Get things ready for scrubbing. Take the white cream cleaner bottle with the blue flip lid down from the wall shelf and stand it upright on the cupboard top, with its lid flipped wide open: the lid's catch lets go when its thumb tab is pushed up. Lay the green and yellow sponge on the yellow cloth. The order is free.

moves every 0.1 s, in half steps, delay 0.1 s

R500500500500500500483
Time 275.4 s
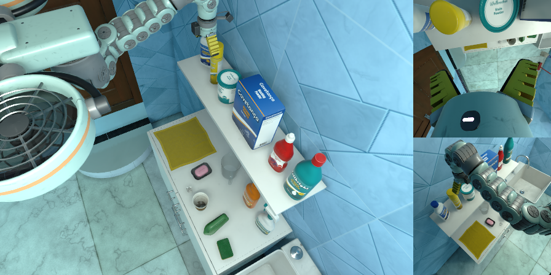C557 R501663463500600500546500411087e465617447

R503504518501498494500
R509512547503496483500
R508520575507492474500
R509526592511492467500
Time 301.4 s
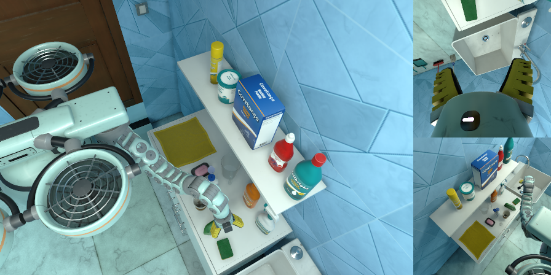C557 R524774316525593471593486534079e478738351

R500512500e500512500
R499522502e501524498
R497530501e502532501
R500532500e501536503
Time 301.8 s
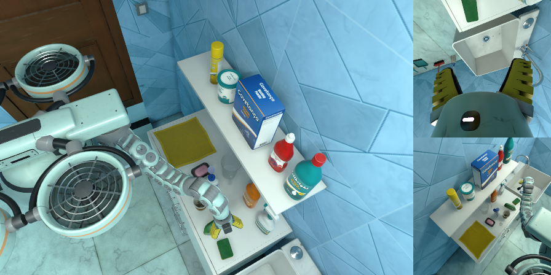C557 R524778315524593471593486534079e478741351

R497534501e498542499
R499538497e498546496
R500556500e497554493
R502560501e498558496
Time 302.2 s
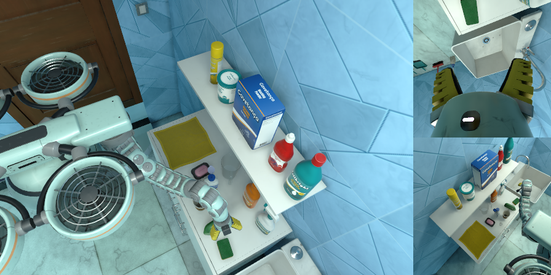C557 R524787316525592471593486534079e478750352

R500554500e497554493
R500546500e499550495
R499544502e499548495
R501544503e500548496
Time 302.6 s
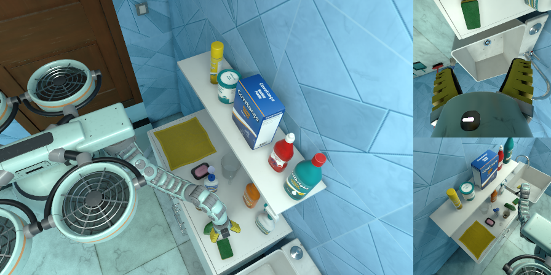C557 R524798316525592471593485534079e478761352

R498548499e499552495
R502544501e499548495
R500544500e499548495
R500544500e499548495
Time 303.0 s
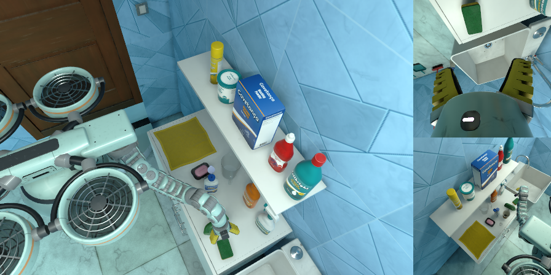C557 R524807316525592471593486534079e478771352

R501546503e500550496
R500546500e500548493
R502544501e500548496
R499548497e498550492
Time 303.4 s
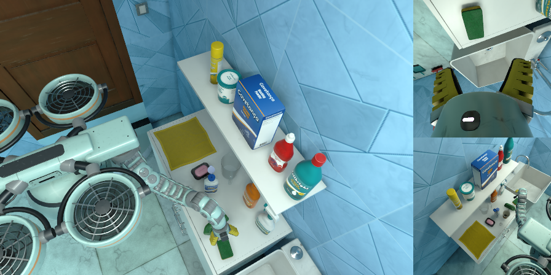C557 R524818316525592471593486534079e478781352

R500546500e499550495
R500548500e499550495
R502546504e500550496
R498546499e499550495
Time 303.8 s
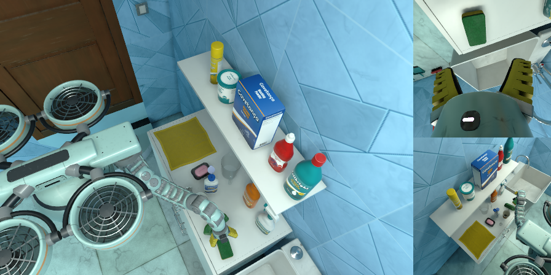C557 R524828316525592471593486534079e478791352

R500544500e499548495
R500546500e499548495
R500544500e499548495
R500544500e499548495
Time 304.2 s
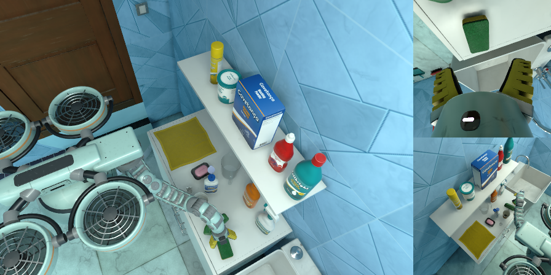C557 R524837316525592471593486534079e478801352

R502538501e501546494
R502532501e501540494
R500524500
R501516498e498518492
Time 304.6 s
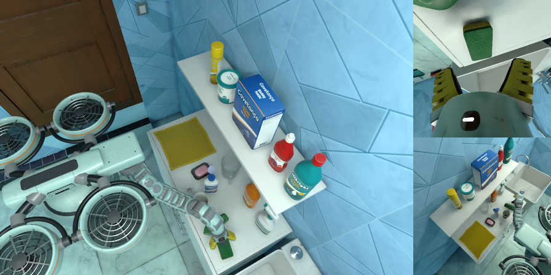C557 R524846316525592471593486534079e478810352

hold
hold
R500498500
Re497506493
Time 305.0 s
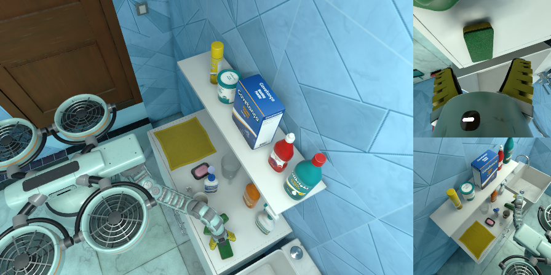C557 R524847316525592471593486534079e478811352

Re497506493
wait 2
R506520494498496499507
R514540488496492500500
R517558484495490501500
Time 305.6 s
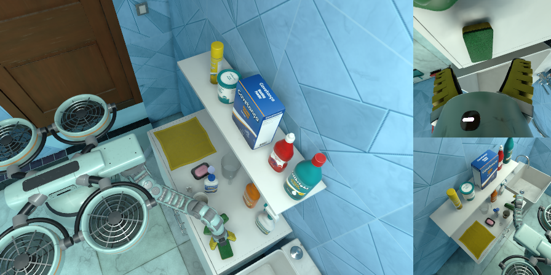C557 R525849315526592471592486535079e478812352

R518562483494490499500
R513560487
R507550492
R504538498498498499500
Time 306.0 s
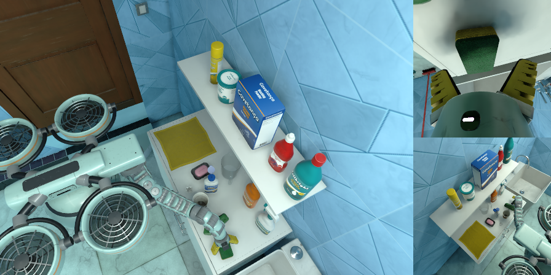C557 R528862312527591469590487541086e478815349

R501530498
R500518500
hold
R500500500
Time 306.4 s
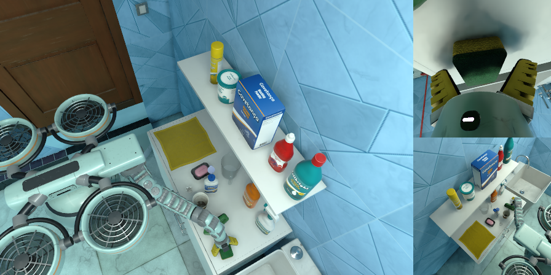C557 R528868312527591469590488542086e478817348

hold
hold
hold
R500500500500500500460
R500500500500500500460
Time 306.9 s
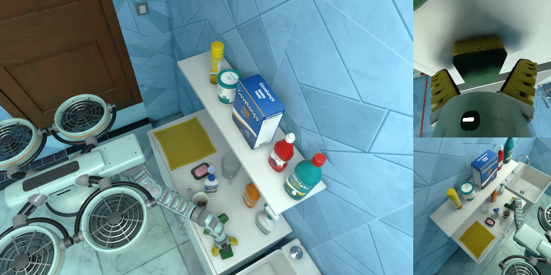C557 R528868312527591469590487542086e478817348

R500500500500500500460
hold
R500500500500500500463
hold
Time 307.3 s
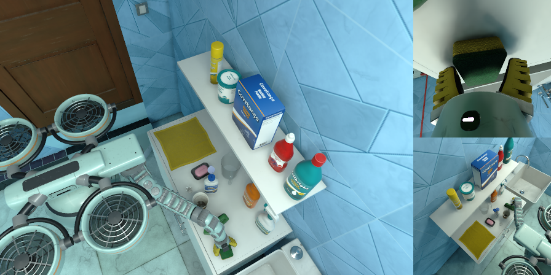C557 R528868312527591469590487542070e478817348

hold
hold
hold
hold
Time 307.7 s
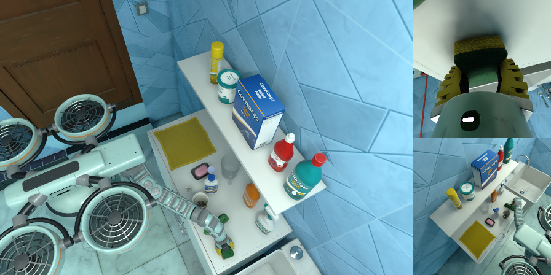C557 R528868312527591469590487542048e478817348

R500490500
R500468500
R500444500
R500424500
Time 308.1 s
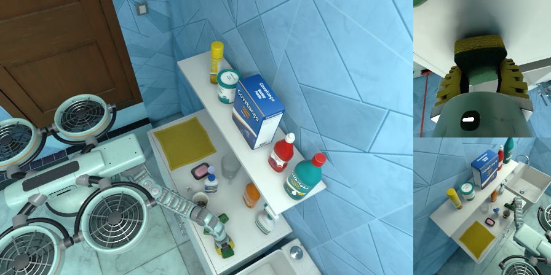C557 R528864312527591469590487542048e478817349

R494414506497502501500
R486410515496506500500
R486432519497506501500
R494466510499504502500
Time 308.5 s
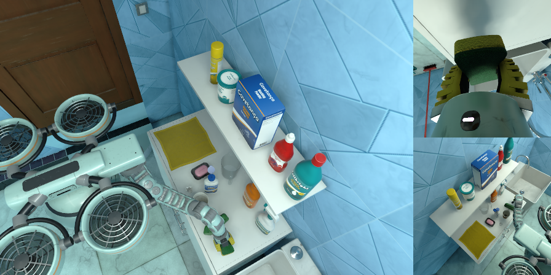C557 R526846314528590467591487540048e479812352

hold
hold
hold
R481466524490506501500
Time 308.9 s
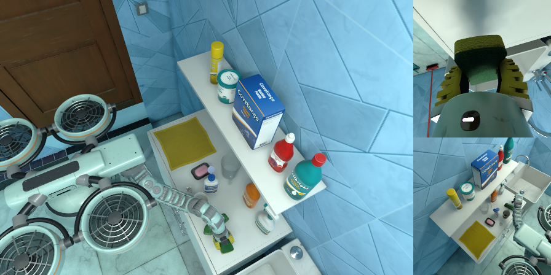C557 R526843315526590466591488539048e479810353

R460432546486514501500
R450424563485518502500
R447426564484518504500
R445430567484516504500e500452627
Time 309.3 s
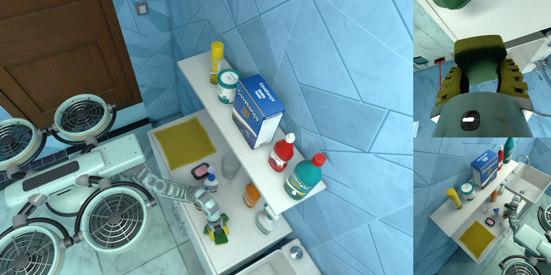C557 R517830324523586455594491532048e480811366

R438430575485514502500e489444634
R428428585483514501500e478446641
R427436589485512502500e472460635
R436448585485508502500e473470617
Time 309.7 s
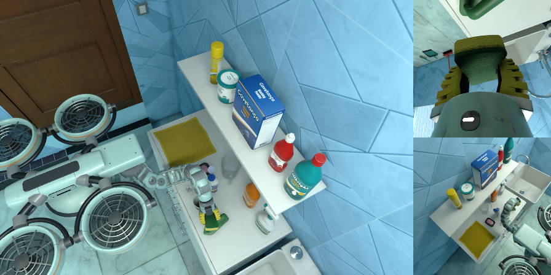C557 R505816340519580444597494525048e479802392

R442454584486502501500e461474614
R442464589487498499500e447476615
R443472590487494499500
R448480590488490500500
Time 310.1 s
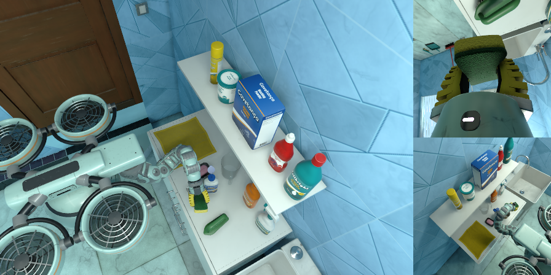C557 R493807358521574436597495525048e470795416

R450488587490488497500
R452496588491484495500
R451504592491478495500
R455510594494474494500
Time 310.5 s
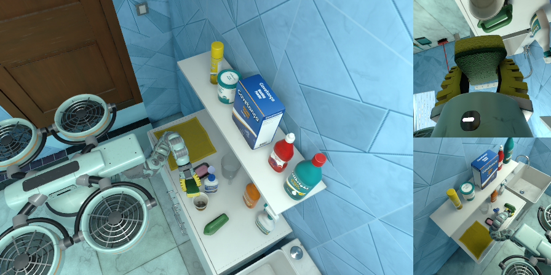C557 R483805377531569434593493537048e453794437

R456518595497470493500
R464522583497472493500
R473520563499476495500e460568511
R483516548500480496500e502572497
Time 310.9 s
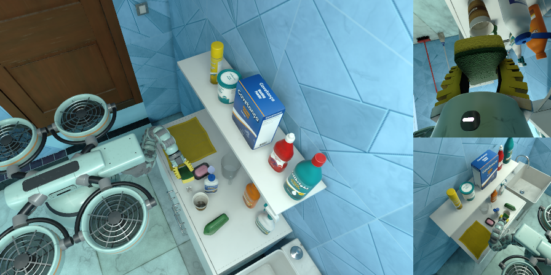C557 R474809396547565441583490555048e428800448

R485514547500480496500e501562494
R482518552501478498500e477546495
R478526571502472497500
R473536587505464496500
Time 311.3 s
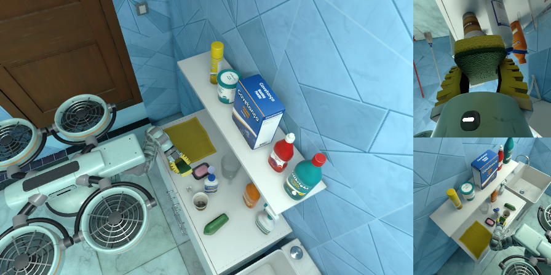C557 R470813406557564448574488567048e426813448

R471544595505462499500e398534483
R473544594507462500500e387514478
R478544594508464502500e401504475
R480544591507464504500
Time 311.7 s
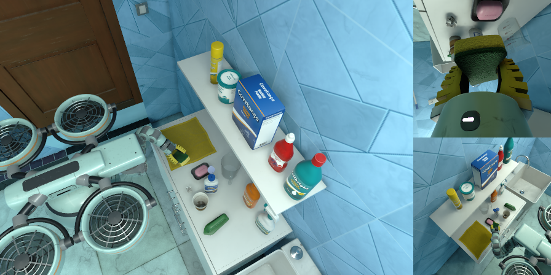C557 R464822427570565469553484584048e405819445

R483548593508464507500
R487552595509464512500
R490554597508464517500
R496554596507466519500
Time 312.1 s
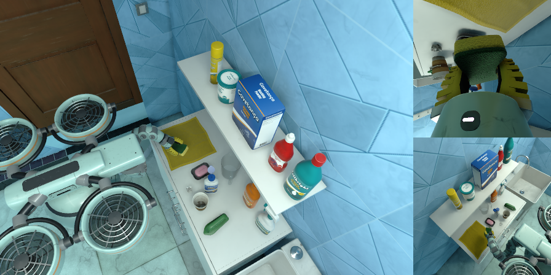C557 R460833447570571491531482593048e395821440

R501554592505468519500
R504556586503468523500
R507556581500470528500
R510554576498472529500
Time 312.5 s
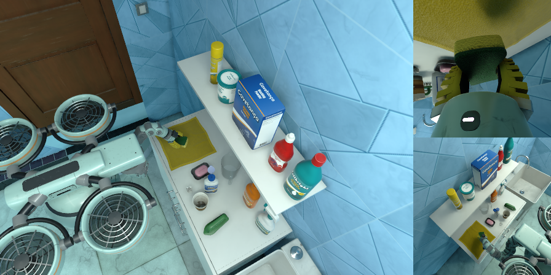C557 R460845466558581507511483598048e397820442

R513556567498476527500
R513562552496480521500e563526515
R509564531496488514500
R505560510499494506500
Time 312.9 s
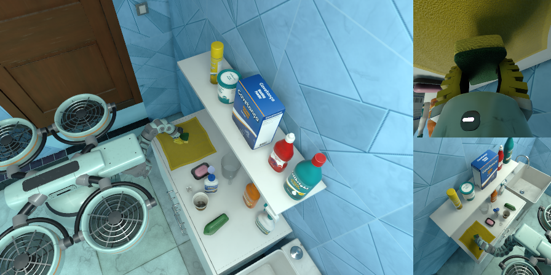C557 R462857480542590513498487599048e410822447

R503548499
R502536497
R503520499
hold
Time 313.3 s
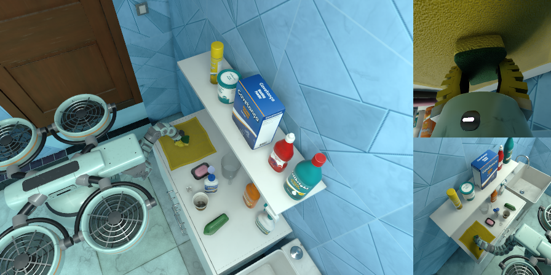C557 R462866481540591513497487599048e413827446

hold
hold
R501502498500500500530
hold
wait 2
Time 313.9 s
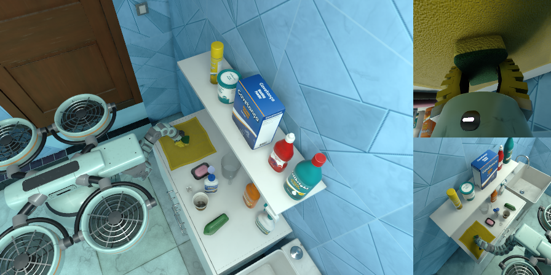C557 R462867480540591514497486599048e413828445

hold
hold
hold
hold
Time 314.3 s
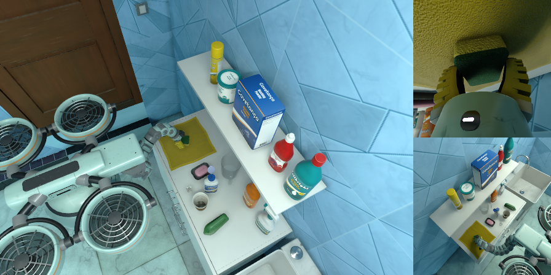C557 R462867480540591514497487599070e413828445

R500496500
R496478500
R492458498
R488438497
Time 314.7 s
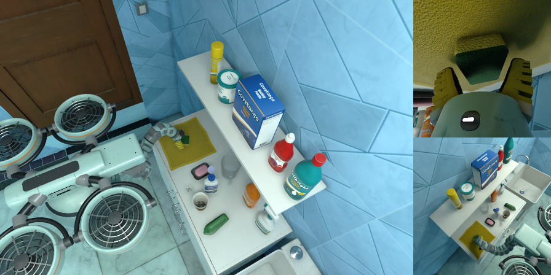C557 R462865480540591514497486599078e412827446

R486426496
R486430496
R488444497
R492466498
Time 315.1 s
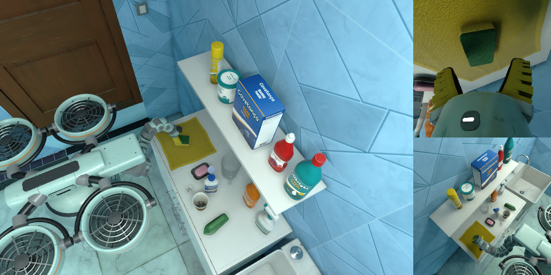C557 R459851479540591514497486599078e409819448

hold
hold
hold
hold
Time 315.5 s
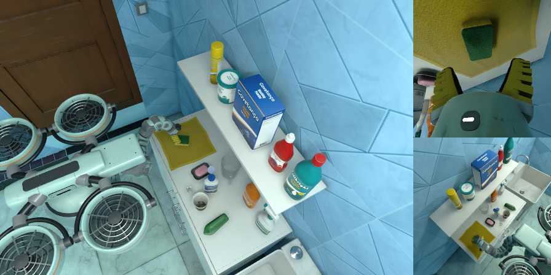C557 R458847479540591514497487599078e408817450

hold
hold
hold
hold
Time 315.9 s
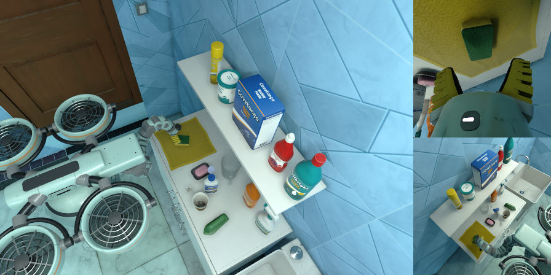C557 R458847479540591513497487599078e409817450

hold
hold
hold
hold
